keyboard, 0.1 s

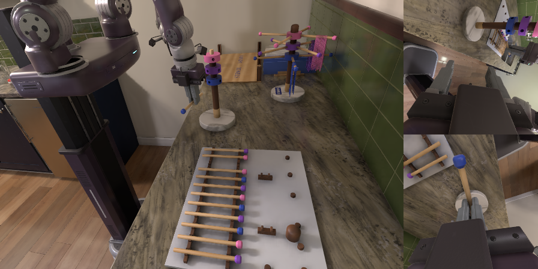R -62 335 696, 6 99 14, -91 0 41, 8. L -137 304 1034, 28 64 -71, 3 -75 -66, 66. Base. Camera 508, -6 57 82, 99 11 0

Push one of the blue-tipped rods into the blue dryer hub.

R> d2 r4 w11 i1 e3 x8
